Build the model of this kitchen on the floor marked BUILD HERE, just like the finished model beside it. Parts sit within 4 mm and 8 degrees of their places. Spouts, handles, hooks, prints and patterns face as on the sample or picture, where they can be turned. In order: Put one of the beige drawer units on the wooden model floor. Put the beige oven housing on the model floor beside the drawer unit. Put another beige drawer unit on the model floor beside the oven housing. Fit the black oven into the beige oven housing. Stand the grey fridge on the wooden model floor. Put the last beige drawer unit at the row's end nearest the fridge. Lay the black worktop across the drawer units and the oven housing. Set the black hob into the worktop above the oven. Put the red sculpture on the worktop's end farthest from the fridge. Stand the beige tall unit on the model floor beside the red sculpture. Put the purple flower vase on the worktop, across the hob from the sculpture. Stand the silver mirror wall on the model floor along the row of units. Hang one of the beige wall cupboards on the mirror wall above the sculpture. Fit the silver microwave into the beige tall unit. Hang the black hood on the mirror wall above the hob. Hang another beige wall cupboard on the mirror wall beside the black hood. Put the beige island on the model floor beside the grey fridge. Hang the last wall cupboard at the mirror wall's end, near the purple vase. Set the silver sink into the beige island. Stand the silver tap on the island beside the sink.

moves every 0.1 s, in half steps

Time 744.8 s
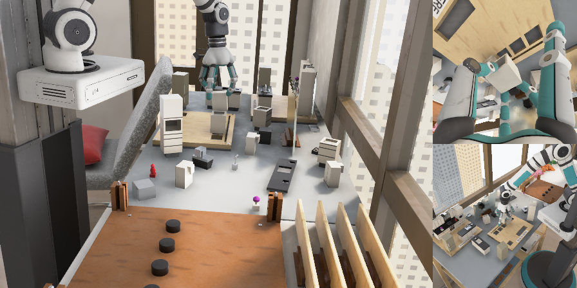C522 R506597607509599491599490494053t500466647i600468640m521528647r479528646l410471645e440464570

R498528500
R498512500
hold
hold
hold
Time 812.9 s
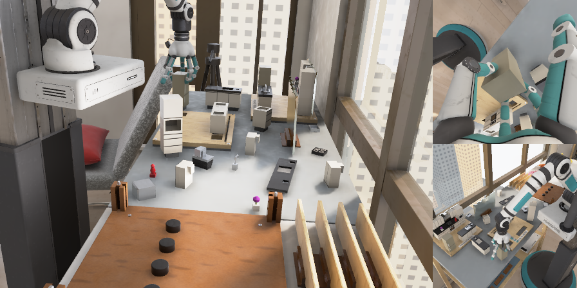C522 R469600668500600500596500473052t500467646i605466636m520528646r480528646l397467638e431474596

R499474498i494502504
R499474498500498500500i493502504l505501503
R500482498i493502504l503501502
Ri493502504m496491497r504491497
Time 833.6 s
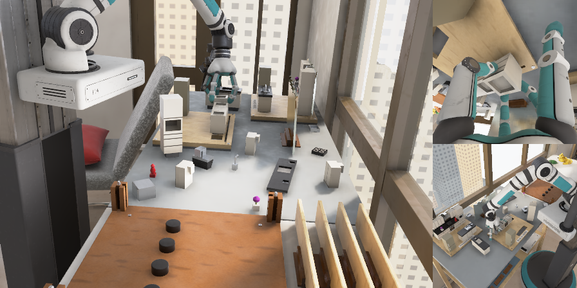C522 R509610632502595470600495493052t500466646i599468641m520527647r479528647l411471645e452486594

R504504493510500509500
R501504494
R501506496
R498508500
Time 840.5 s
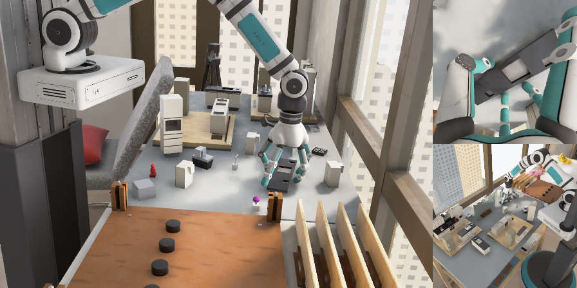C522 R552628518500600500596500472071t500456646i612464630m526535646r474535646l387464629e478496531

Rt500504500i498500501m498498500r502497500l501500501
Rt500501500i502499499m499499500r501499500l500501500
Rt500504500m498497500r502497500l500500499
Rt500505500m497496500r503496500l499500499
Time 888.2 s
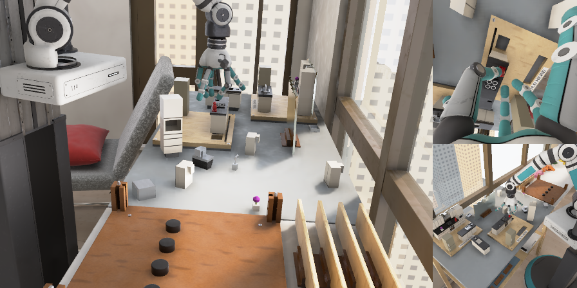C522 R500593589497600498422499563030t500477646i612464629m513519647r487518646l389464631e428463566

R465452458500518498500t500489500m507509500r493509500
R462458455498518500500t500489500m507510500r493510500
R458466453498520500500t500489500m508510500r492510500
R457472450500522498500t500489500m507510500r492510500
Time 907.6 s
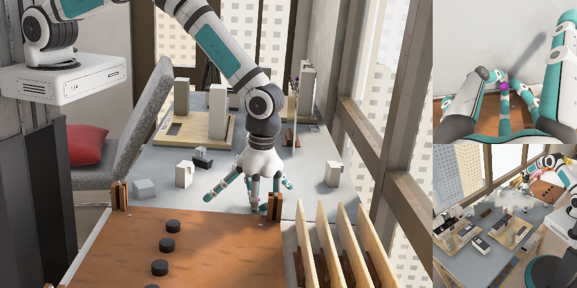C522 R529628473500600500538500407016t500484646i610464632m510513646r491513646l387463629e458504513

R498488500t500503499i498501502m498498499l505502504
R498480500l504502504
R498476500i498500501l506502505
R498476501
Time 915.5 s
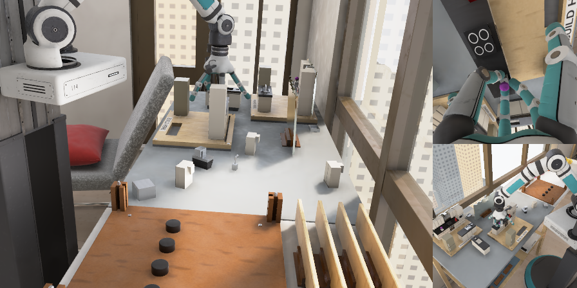C522 R504605624498600501473499596015t500486646i598469640m509513646r491513646l396466637e439476583

Rt500499500m501501500r500501500
Rt500499500m501501500r499501500
Rt500498500m501502500r499501500
Rt500495500i501500499m503504500r497504500
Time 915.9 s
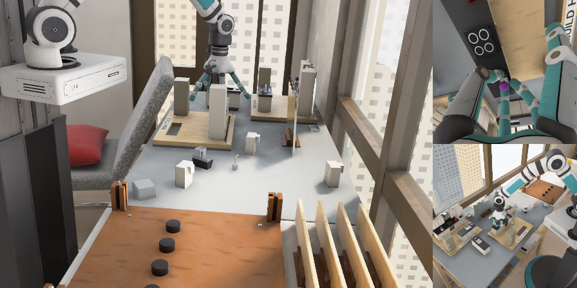C522 R504605624498600501473499596018t500484646i598469640m510514646r490514646l396466637e439476583

Rt500494500i508497495r497504500l496499496
Rt500495500i511496492l495498496
Ri511496492
Ri508497493m501501500
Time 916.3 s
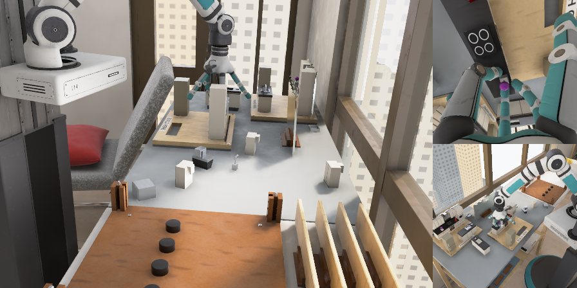C522 R504605624498600501473499596027t500478646i608465633m513518646r487518646l393465635e439476583

Rt500499500r499501500l496499497
Ri503499497l496499497
R498496500l496499496
R498494500i501500499l497499497
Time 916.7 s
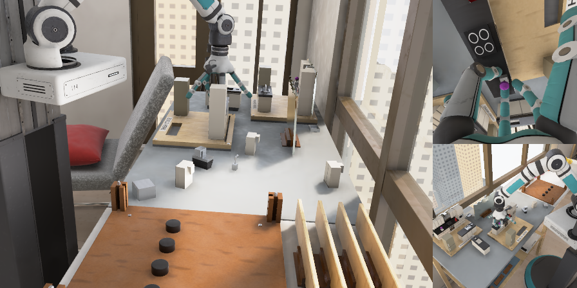C522 R504605624498600501473499596029t500477646i612464630m513518646r487518646l390464632e439476583

R498492500l497499497
R496492499
Ri501500500
R499496498l496499496
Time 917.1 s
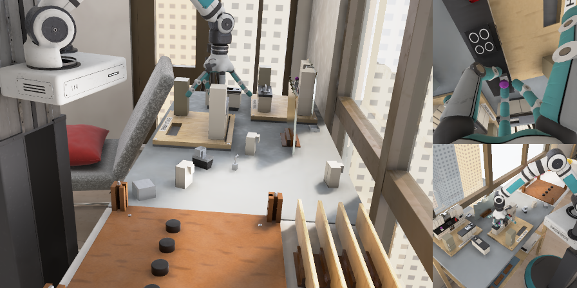C522 R504604624498600501473499596029t500477646i613463629m513518646r487518646l390464631e438475583

R499496498
Rl497499497
hold
hold
R498486500
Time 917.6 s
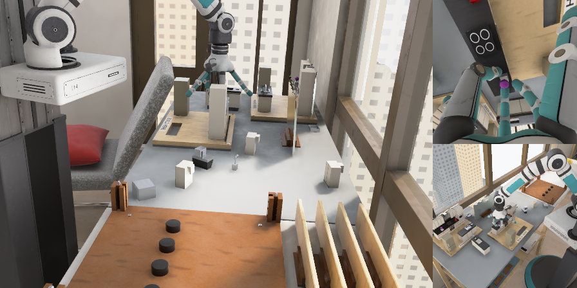C522 R504604623498600500473499596029t500477646i613464629m513518646r487518646l389464631e438475583

R499472498
R506450493500496500500
R519434488500488500500t500498500m501501500r499501500
R546430474500472498500
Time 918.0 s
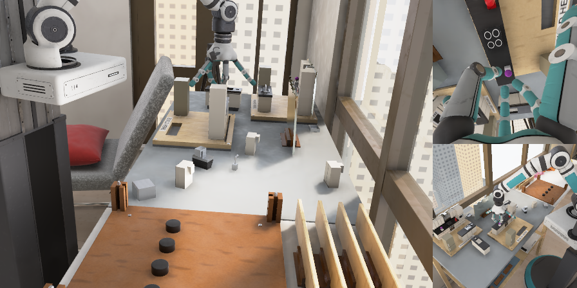C522 R508592622498600501466499594030t500477646i613464629m514519646r486519646l389464631e436472580

R569438461500458498500
R581444456500452498500
R585450455499452496500
R586458451499450496500
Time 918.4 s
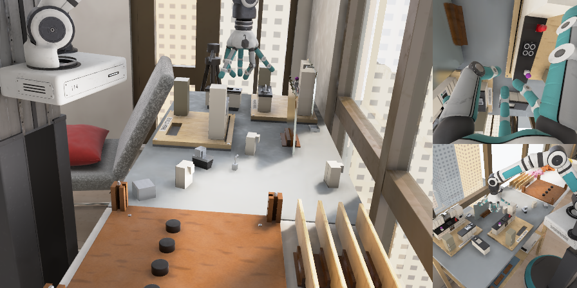C522 R526581612500600500435500576032t500475646i613464629m514519646r486519646l389464631e440473576

R589464450499448496500
R591472450499446496500
R592480451499444496500
R592488451499444498500
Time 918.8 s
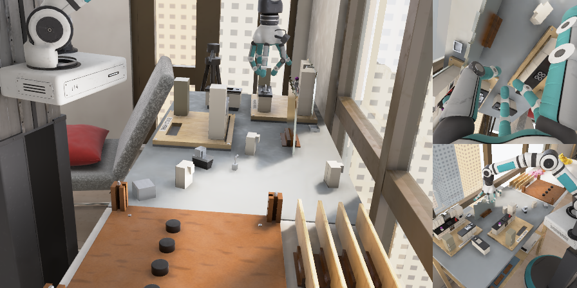C522 R546576601502600500410502544032t500475646i613464629m514519646r486519646l389464631e450481573

R591492450499446498500
R583496455499450496500
R570498460499458496500
R541504475499474496500
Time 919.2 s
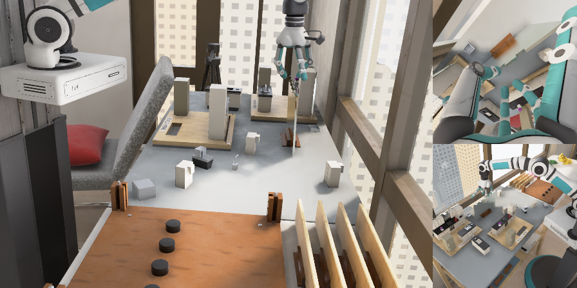C522 R564576592503600500401503511032t500475646i613464629m514519646r486519646l389464631e462496570

R517510488499488498500
R503506497
hold
R498498500500500498500
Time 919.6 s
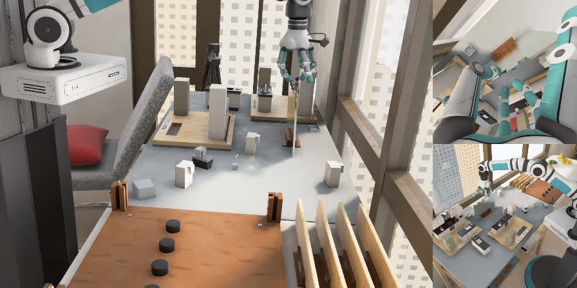C522 R565577591504600500400504508032t500475646i613464629m514519646r486519646l389464631e464499570

hold
hold
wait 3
R494508501
R493520502
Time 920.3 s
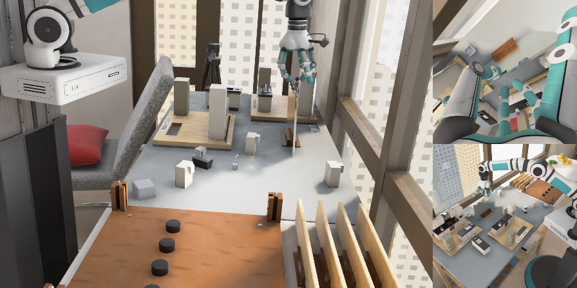C522 R565578592504600500400504508032t500475646i613464629m514519646r486519646l389464631e464499570

R494534501
R496544499t500501500m499499500r501499500l499499498
R496540499t500505500m497496500r503496500
R496528499t500508500
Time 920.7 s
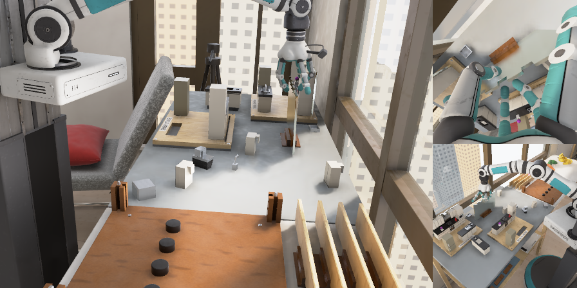C522 R565587592504600500400504508030t500477646i613464629m513518646r487519646l390464632e465501570

R496512499t500504500m497496500r503496500
Rt500504500m497496500r503496500
Rt500504500m497496500r503496500l496499496
Rt500503499m499499499r501499499
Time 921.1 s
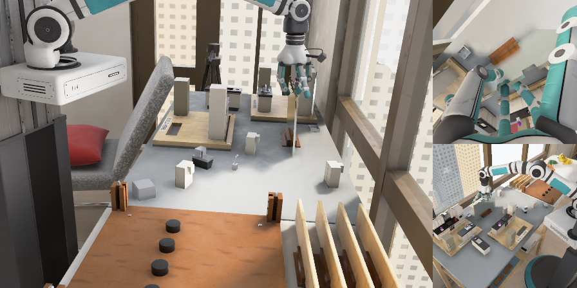C522 R565589592504600500400504508018t500483646i613464629m510514647r490514647l392464633e465502570

Rt500506497i498500502m497496497r503496497l498500498
Rt500502500i500499500m498498500r501498500l496499496
Rt500502501m498498501r502498501
Rt500501502i501500499m499499502r501499502
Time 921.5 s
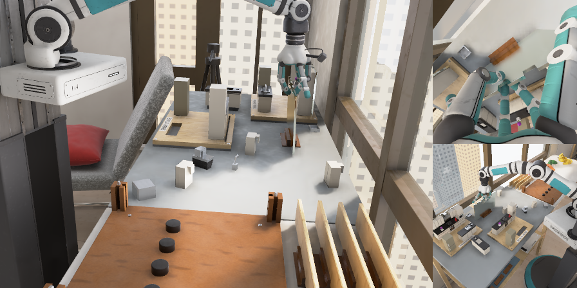C522 R565589592504600500400504508011t500487646i612463630m508511646r492512646l392465634e465502570

Rt500503501m498497501r502497501
Rt500504500m497496500r503496500
Rt500505500i501500499m496495500r503495500
Rt500501500m496495501r504494500
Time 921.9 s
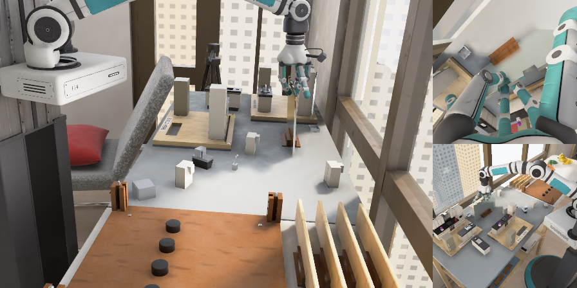C522 R565589592504600500400504508006t500490647i611464631m507509648r493509648l392465633e465502570

Rt500503498m497496497r503497497
Rt500508495i499500501m495494494r505494495l498499498
Rt500512492i496501503m493492491r507492492l501501501
R496496499i493502506l504502503
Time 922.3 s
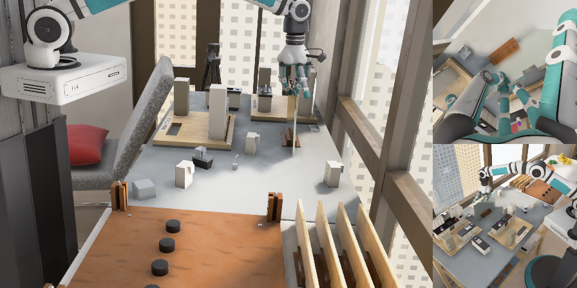C522 R565589592504600500400504508004t500490647i610464632m506508647r493508647l393465634e465502570

R496488499t500511494i493502506m493491494r507491494l505502504
R496480499i494502505m493491494r507491494l504501503
R496468499i495502504l502500501
R496462499
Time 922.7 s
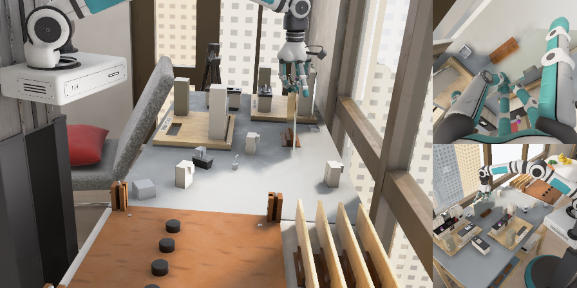C522 R565586592504600500400504508004t500491646i602467638m506508647r494508647l401468640e464500570

R498464500
R497476497
R497486497
hold
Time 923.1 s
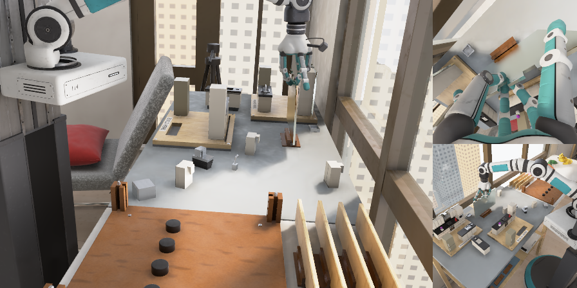C522 R565581592504600500400504508004t500491647i601467639m506508647r494508647l404469643e464499570

hold
hold
R487490501
R477484502
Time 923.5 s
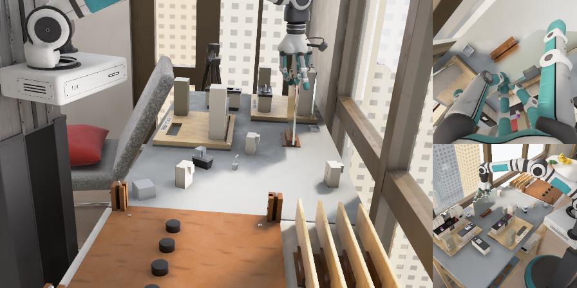C522 R564580592504600500400504508004t500491647i601467640m506508647r494508647l404469643e463498570

R459470508
R441460512502500500500
R424456516t500511493i499500501m494492494r508491493l496499498
R409460517501498502500
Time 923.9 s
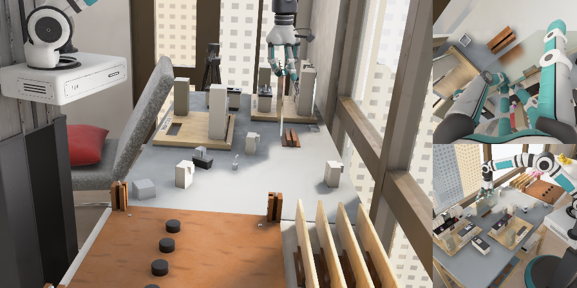C522 R553573595504600501400504508004t500491647i600468640m506508647r494508647l404469643e454485570

R403472519501498502500
R398486520503500503500
R400504521l501500500
R405520520501500502500
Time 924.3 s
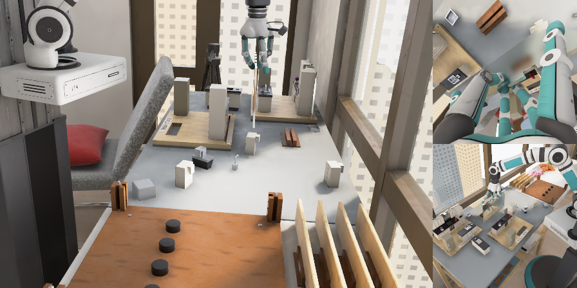C522 R531571600503600502400503507003t500491646i599468640m506508647r494508647l401468641e439471569

R418530515501498502500m493492495l502501501
R433532512t500511493l504501502
R455526507501500502500l505502503
R472514505
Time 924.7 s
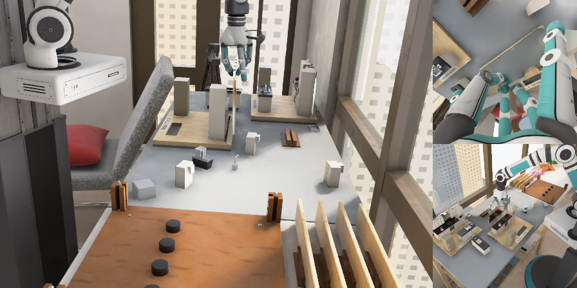C522 R517578603502600503400502507003t500491646i599468640m506508648r494508647l405469642e432466569

R485504501
hold
hold
hold
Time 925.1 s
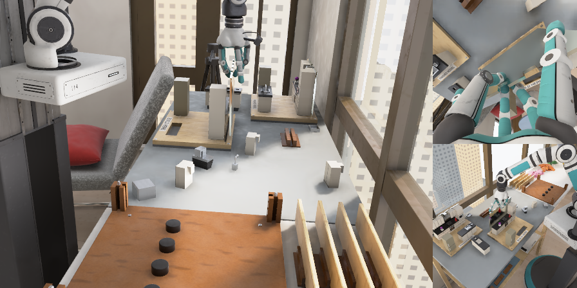C522 R516579603502600503400501507003t500491646i599468640m506508648r494508647l408470644e431466570

hold
hold
hold
R498502501500500502500
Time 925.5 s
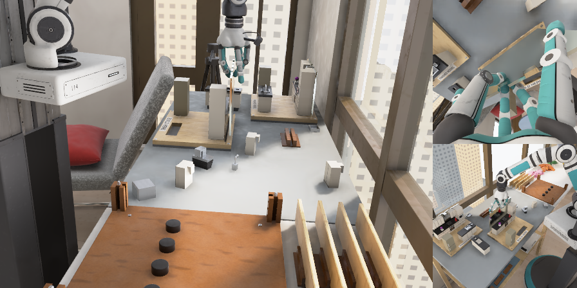C522 R516579603502600503400501507003t500491646i599468640m506508648r494508647l408470644e432466570

R498508501501502504500
R498512501501502504500
R498510500501502502500
R496506499
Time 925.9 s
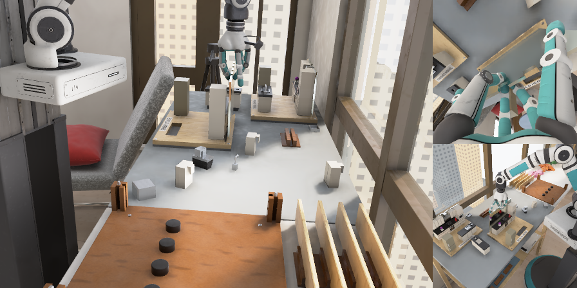C522 R516582604499600504400498508003t500491646i599468640m506508648r494508647l408470644e434467570

hold
R494498499500500500500
R494498499
R494498499
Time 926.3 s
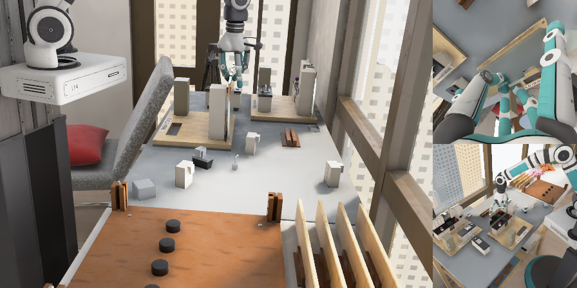C522 R515582604498600504400498508003t500491646i599468640m506508648r494508647l408470644e434468570

R494498501
R492498500t501512493m494493495l501500500
hold
R494498499
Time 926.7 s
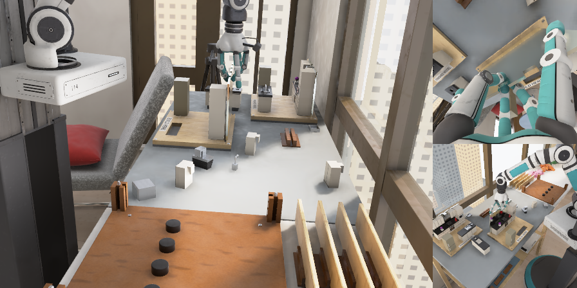C522 R515583604498600504400498508003t500491646i599468640m506508648r494508647l409470644e434467570

Rt501512493l502501501
R496498499
hold
R496498499
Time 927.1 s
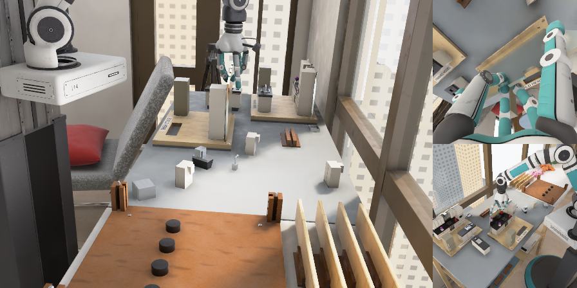C522 R514583604498600504400498508003t500491646i599468640m506508648r494508647l410471645e433467570

hold
R497502497
R497506497
R498504493
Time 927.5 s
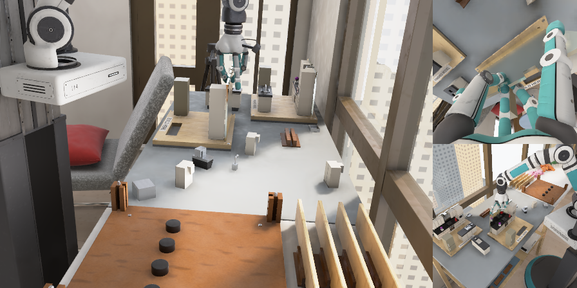C522 R514584604498600504400498508003t500491646i599468640m506508648r494508647l410471645e434467570

R497500489
R497498489
R496498491498500500500
R497500495
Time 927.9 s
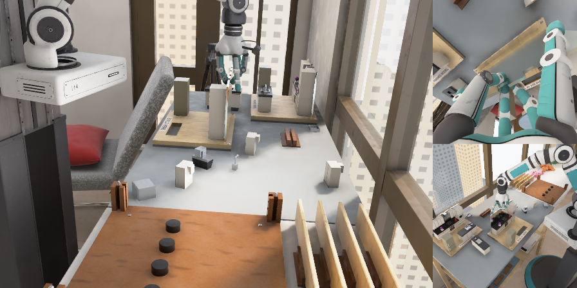C522 R514585602498600503400498508003t500491646i599468640m506508648r494508647l410471645e434467570

R498502501498500501500
R497504503
R497504503498500500500
R497502503t501512493m494494495r509490492
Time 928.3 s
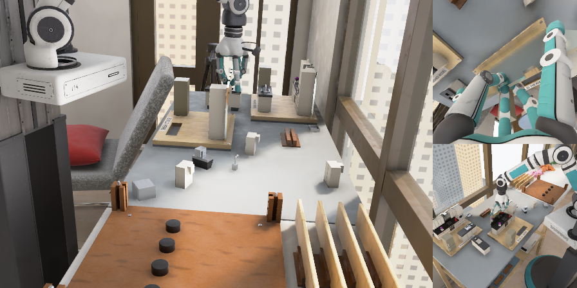C522 R514586603498600502400498508003t500491646i599468640m506508648r494508647l410471645e435468571

R497502505499500498500
R495502503
R494504501500500498500
hold
